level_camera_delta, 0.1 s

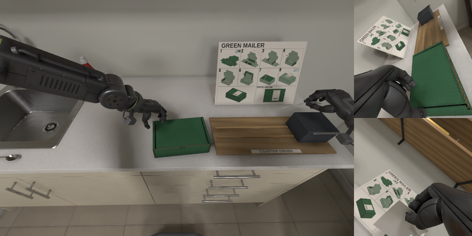R 445 332 371, -14 70 70, -15 -72 68, 0, tips 13 35 104, 18 44 105, 3 45 105, -10 42 102, -23 41 92. L -80 411 348, 0 100 0, -83 0 -56, 44, tips 12 -11 104, 18 -68 105, 3 -67 105, -10 -68 102, -23 -70 92. Base. Head 0 48. Camera 1448, 0 74 67, 100 0 0

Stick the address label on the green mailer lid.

R448493506494496499500t500505498i499496498m500498499r500500500l500500500 L500499499t500500500i500500500m500500500r500500500l500500500 B500500500
